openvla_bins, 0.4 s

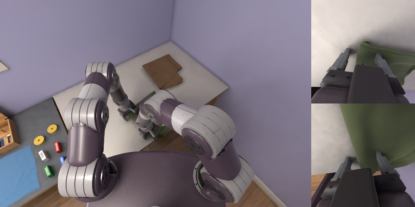R -36 178 910, 10 44 89, 70 -67 26, 78. L -163 72 973, 10 44 89, 69 -67 26, 78. Base. Head 0 58. Camera 1665, 0 -53 -85

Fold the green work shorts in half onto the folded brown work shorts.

128 128 129 128 128 128 213 128 128 129 128 128 128 212 128 128 128 128 128
